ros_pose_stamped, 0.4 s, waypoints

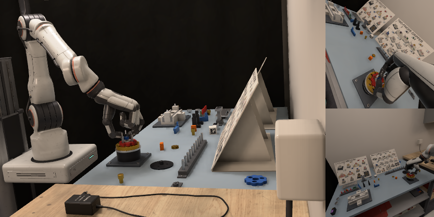R 468 -165 83, 2 2 -100, 88 47 3, 3, tips 25 49 154, 26 82 157, 9 64 89, -14 61 79, -31 59 72. Base. Camera 940 -1378 424, -26 95 -19, 96 25 -9
pose: {position: {x: 0.4682, y: -0.1653, z: 0.0830}, orientation: {x: 0.517, y: 0.856, z: 0.013, w: 0.003}}
gripper: {position: 0.0027}
thumb: {thumb_x: 0.0250, thumb_y: 0.0491, thumb_z: 0.1545}
index: {index_x: 0.0259, index_y: 0.0819, index_z: 0.1575}
middle: {middle_x: 0.0095, middle_y: 0.0642, middle_z: 0.0891}
ring: {ring_x: -0.0142, ring_y: 0.0611, ring_z: 0.0795}
little: {little_x: -0.0312, little_y: 0.0594, little_z: 0.0724}
base: {forward: 0.0000, left: 0.0000, turn_left: 0.000}

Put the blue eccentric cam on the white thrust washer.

pose: {position: {x: 0.4681, y: -0.1653, z: 0.0827}, orientation: {x: 0.520, y: 0.854, z: 0.016, w: 0.006}}
gripper: {position: 0.0080}
thumb: {thumb_x: 0.0242, thumb_y: 0.0456, thumb_z: 0.1544}
index: {index_x: 0.0259, index_y: 0.0857, index_z: 0.1574}
middle: {middle_x: 0.0095, middle_y: 0.0636, middle_z: 0.0889}
ring: {ring_x: -0.0144, ring_y: 0.0615, ring_z: 0.0791}
little: {little_x: -0.0307, little_y: 0.0593, little_z: 0.0724}
base: {forward: -0.0005, left: 0.0000, turn_left: 0.000}
